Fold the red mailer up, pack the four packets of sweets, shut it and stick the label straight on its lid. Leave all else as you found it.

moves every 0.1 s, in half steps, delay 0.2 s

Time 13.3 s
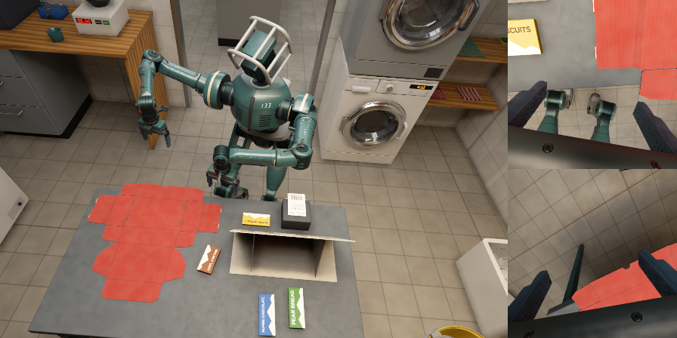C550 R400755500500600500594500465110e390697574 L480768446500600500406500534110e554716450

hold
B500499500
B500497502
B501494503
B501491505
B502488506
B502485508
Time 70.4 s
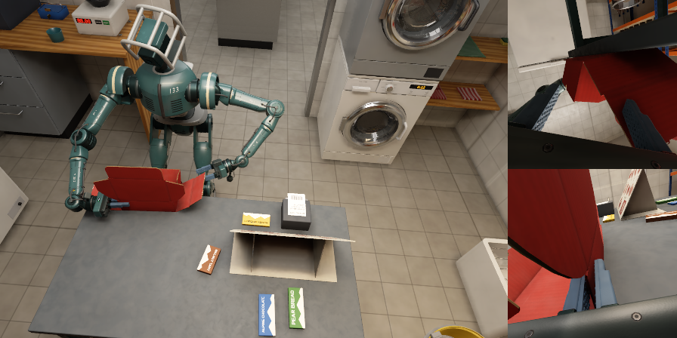C550 R380782435599506509509499400008e317755501 L446783476407514466526457413083e536739548

L443482493465508507500
L443490493468508510507
L447498491471506509500e470572482
L455500488476508500483e472558481
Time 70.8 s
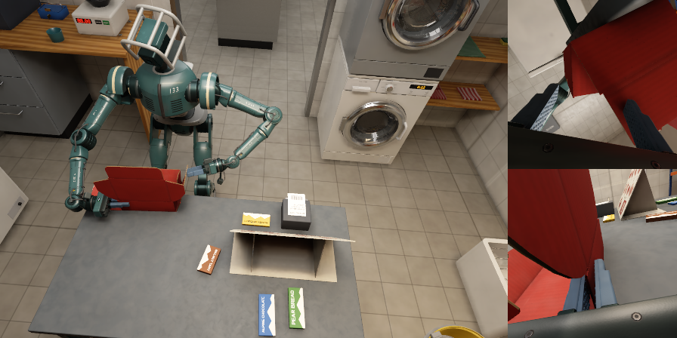C550 R380782435599506509510499400008e317755501 L434778475405504469521435427087e533747544

L465498483485512484500e483516467
L473494479493516468477e492478451
L477496480502520452500e495454441
L479500485508518444493e494450439
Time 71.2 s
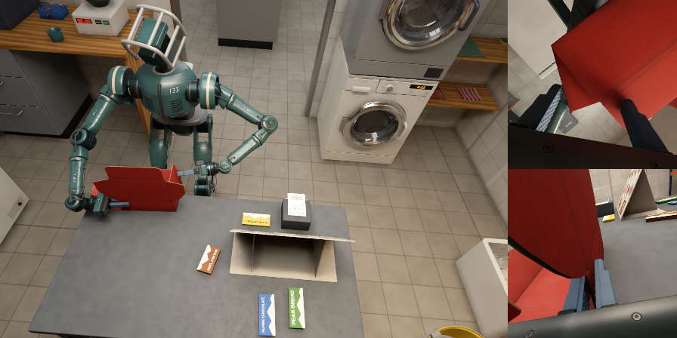C550 R380782435599506509509499400008e316755501 L425777472403504477512424436072e528757538

L482506487512510439500e488448437
L487510491512508439500
L487516491514522446500
L485520495518540455500
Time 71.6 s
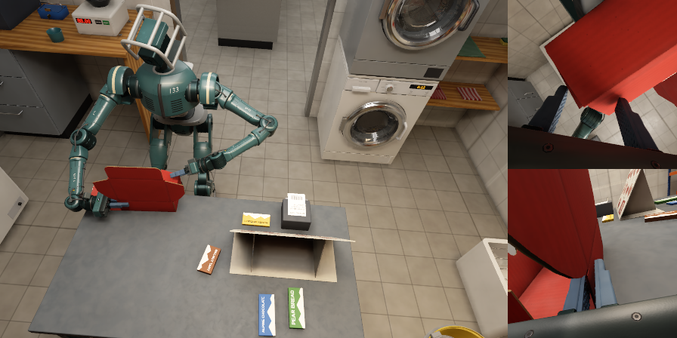C550 R379782435599506509509499400008e316755501 L422777469410543488476431432061e527747526

L490522502521544457500
L496522507519536456494
L503522505515522452500
L507522501510510448494
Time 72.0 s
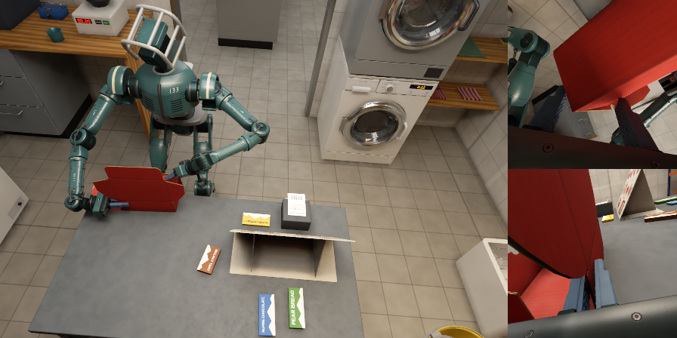C550 R379782435599506509509499400008e316755501 L419780469430569517439453436060e517742509

L510522498503498444500
L512522495493490444500
L514520496472502450500e464454472
L513518500454524458500
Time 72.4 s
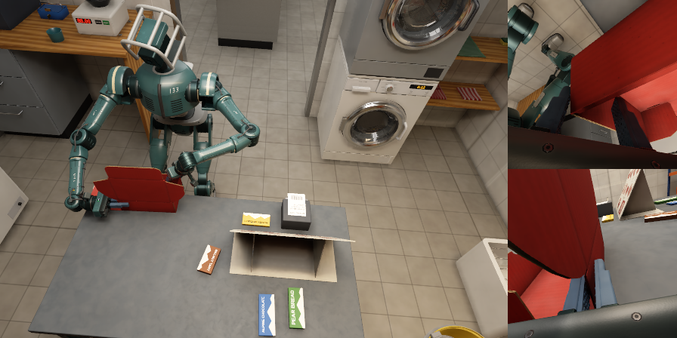C550 R379782435599506509509499400008e316755501 L421784470461589524424483437051e506736498

L511512502445536463500
L510510501443538465500
L505508488454538471500
L501510474467540480500
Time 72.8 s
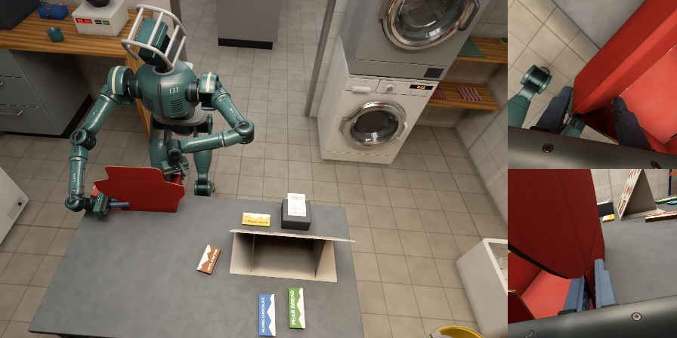C550 R380782435599506509509499400008e316755501 L423786469492600495411490456051e499727493

L497510466475540484500
L494510461473540485500
L491510440469534490500
L492510420467524495490
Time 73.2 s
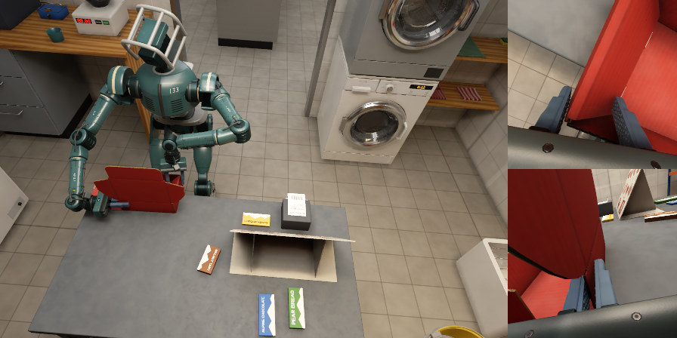C550 R380782435599506509509499400008e316755501 L423788465502596471401498485052e495724491

L499508433477512499487
L504508464490504502490
L506506484497500500486
L509504492500498500490
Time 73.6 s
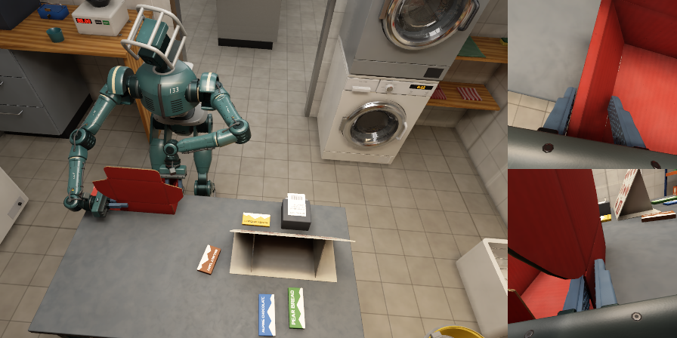C550 R379782434600506507507499400008e315755501 L424789453500588453400500501040e495724491

L508502497500500500490
L511502496501498498469
L511502496
L513504498501498498500
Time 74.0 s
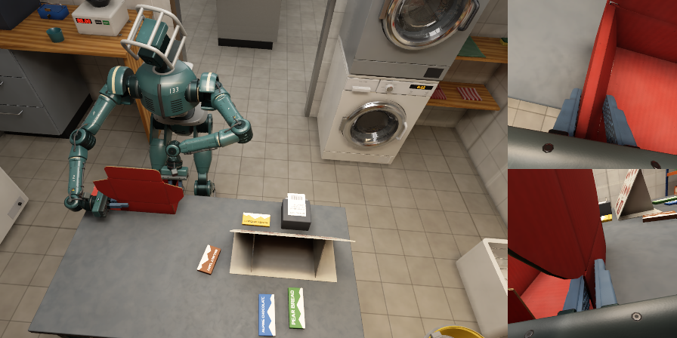C550 R379782434600506508508499400008e316755501 L425789452499588452400500502027e497725492

L510504498
hold
hold
hold
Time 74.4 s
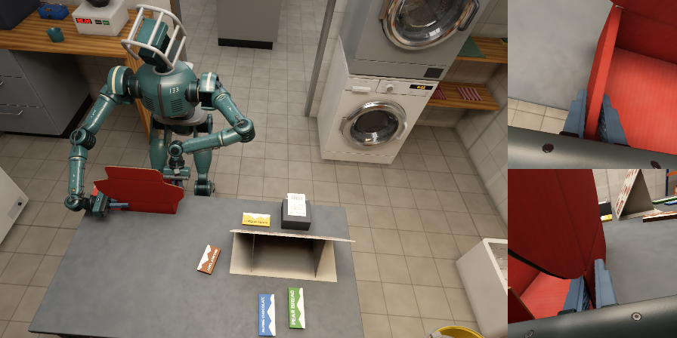C550 R379782434600506508508499400008e316755501 L427789452498588452400498502013e500725493

hold
R508508507503496503510
R508508507503496503507
hold
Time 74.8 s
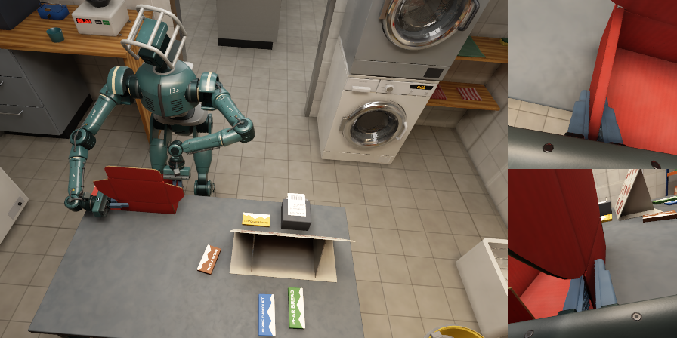C550 R379782434599506508508499400008e316755501 L428789452499588452400500502009e499725493

hold
R500504503502498501507
R480514499501512511500
R457524495500526524515
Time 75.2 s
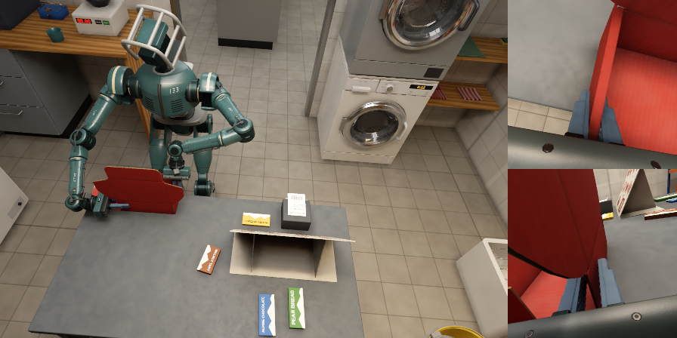C550 R380783435599507509509500400017e316756501 L427789452499588452400500502009e499725493

R446522501503522527500
R451514508507510519513
R444506510508502518500
R433504514506500518519
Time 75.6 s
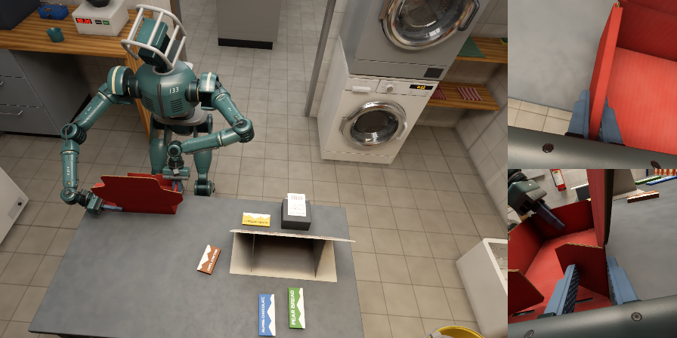C550 R372787435598522496496502400040e304753507 L427789451499588452400500501009e499725493

R445498540500506506500e440478546
R469496571497514492500
R480496591493518484500
R482494598493520481500
